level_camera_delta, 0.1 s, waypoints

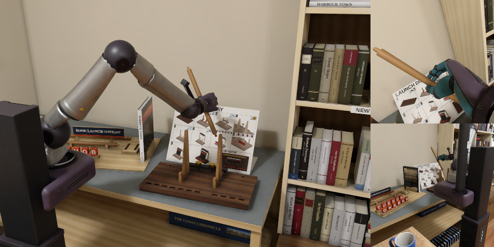R 71 460 1471, -20 42 89, 91 -26 33, 14, tips 15 31 124, 24 60 125, 7 60 125, -10 43 56, -22 42 51. Base. Camera 802, 0 36 93, 100 1 0

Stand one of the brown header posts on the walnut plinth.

R596543447525523520486t502521492i498491497m499487494r500500500l501500500 B500500500
